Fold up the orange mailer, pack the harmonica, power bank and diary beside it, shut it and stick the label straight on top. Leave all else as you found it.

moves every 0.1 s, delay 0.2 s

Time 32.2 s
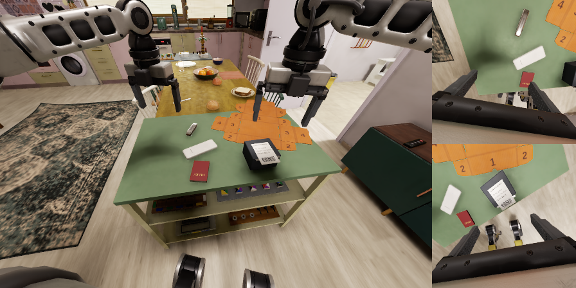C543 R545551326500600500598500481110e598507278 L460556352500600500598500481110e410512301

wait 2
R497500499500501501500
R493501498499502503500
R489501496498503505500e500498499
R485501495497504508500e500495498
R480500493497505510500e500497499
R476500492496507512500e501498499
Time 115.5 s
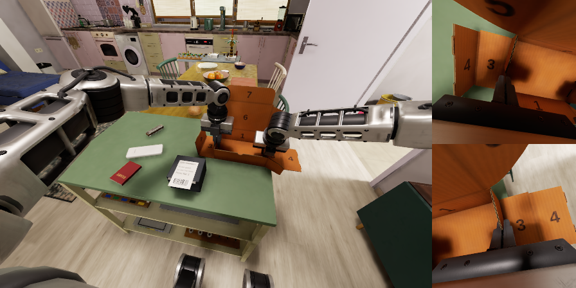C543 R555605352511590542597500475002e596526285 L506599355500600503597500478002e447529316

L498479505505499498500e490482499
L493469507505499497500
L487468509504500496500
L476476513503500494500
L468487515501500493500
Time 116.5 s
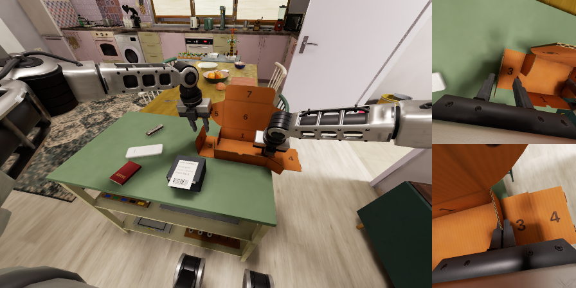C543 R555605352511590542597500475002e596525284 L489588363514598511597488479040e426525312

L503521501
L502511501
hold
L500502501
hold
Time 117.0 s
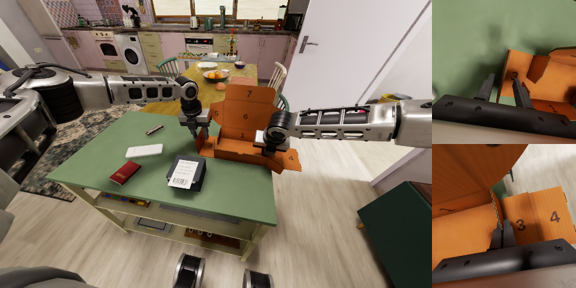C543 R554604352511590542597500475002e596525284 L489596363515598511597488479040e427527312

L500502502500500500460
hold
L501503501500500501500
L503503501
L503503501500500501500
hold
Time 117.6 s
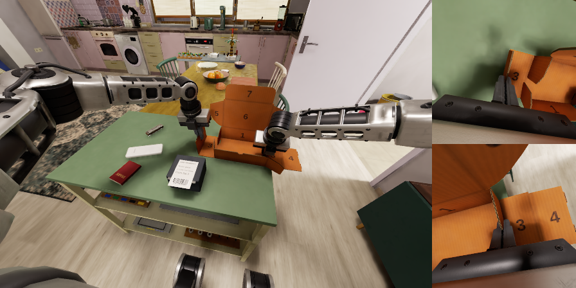C543 R555604352511590542597500475002e597525284 L489596363514598511597489479002e427527312

hold
L503500502499500500500
L504496501500500501500
L506490500500499502500
L508485500500499502500
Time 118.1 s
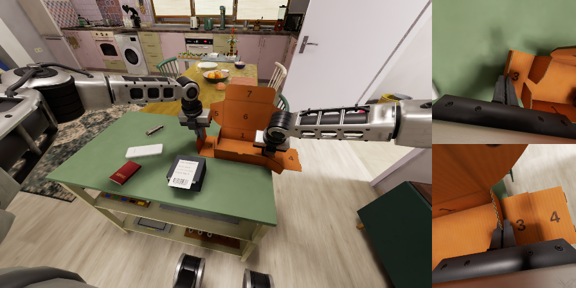C543 R555604352511590542597500475002e596525284 L489596363512599512597491478001e428527312

L511483499500500502500
L515482498500500502500
L518483497500499503500
L521484497500499503500
L523488496500500502500e520490503
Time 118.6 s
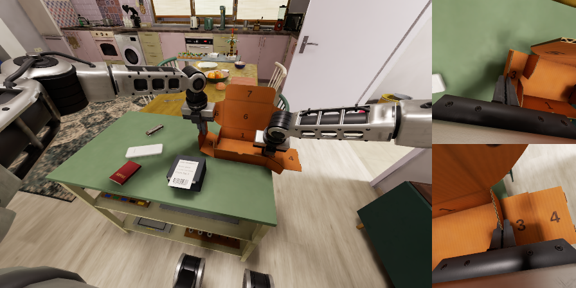C543 R555604352511590542597500474002e596525284 L492588363505599513598498478001e432523313

L524491496500500502500e521490502
L523495496500499502500
L520498497500499502500
L514500499
L508501500
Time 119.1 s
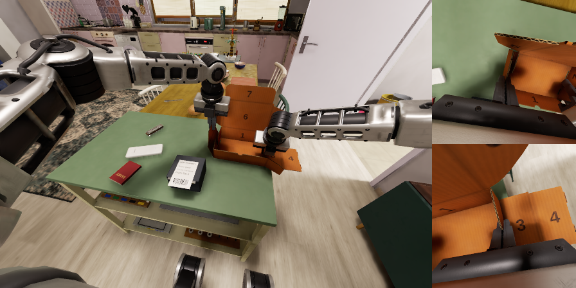C543 R554604352511590542597500474002e596525284 L503581360497599515597506478002e445517315

L504502501
hold
hold
hold
L501501501499500499540
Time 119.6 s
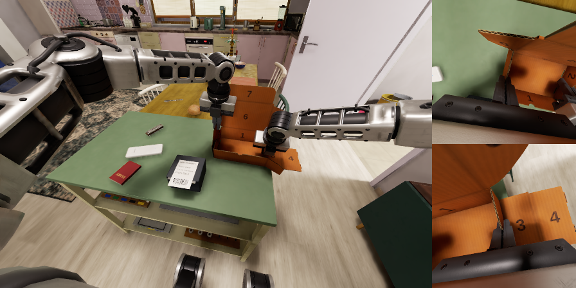C543 R554604352511590542597500474002e596525284 L505580360497599515597507478001e446517315

L499499502499500498540
L493492503499499497540
L487487504498499494518
L481488506497500490500
L476494508496500487500
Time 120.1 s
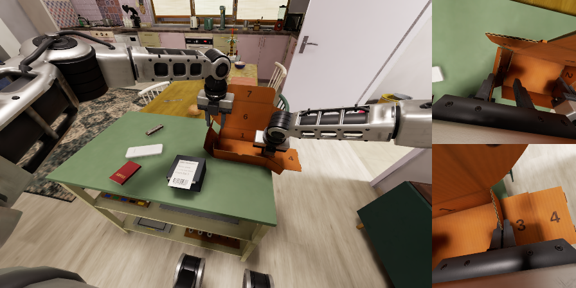C543 R554604352511590542597500474002e596525284 L502577360502599514598501479041e441516314

L474500508495500485500
L474505508495500483500
L475509509494501483500
L476511509493501483500
L482515508493501484500e482519493
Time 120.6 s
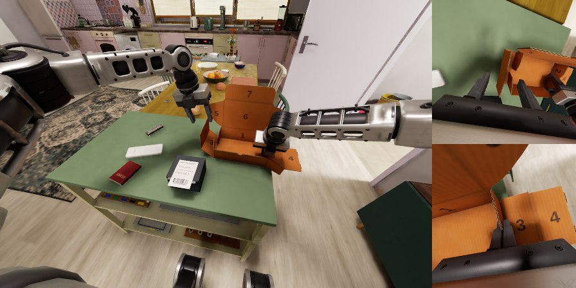C543 R554604352511590542597500475002e596525284 L489576364529595506594472479060e422523310

L487519506493501484500e488519495
L496525503493501484500e494522497
L502529501494501484500
L505525500495501487500
L503518501497501491500
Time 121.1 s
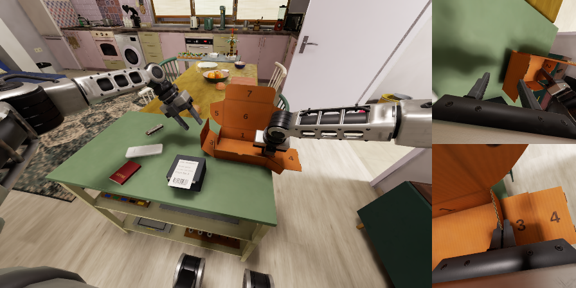C543 R554604352511590542597500475002e596525284 L484585365557582494580443482060e416534307

L503510501498501495500
L501505501
hold
hold
L505502499498501499500
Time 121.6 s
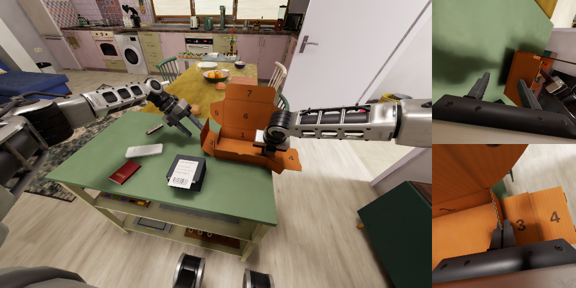C543 R554604352511590542597500475002e596525284 L484590365564576491575436483060e417539307

L511503497496502496500
L518502495495502493500
L524501494495502491500
L529501494497501491500
L530502494498500493500
L531502494e511502504
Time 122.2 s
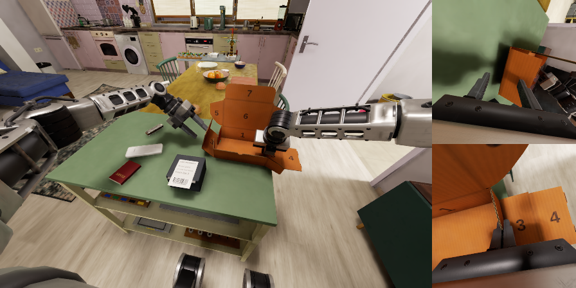C543 R554604352511590542597500475002e596525284 L493590362571568484567427486060e421543308

L530504495e512500504
L527505496502500502500e510498504
L521507497504498505500e505496503
L515504499507496508500e499489502
L508503501509494511500
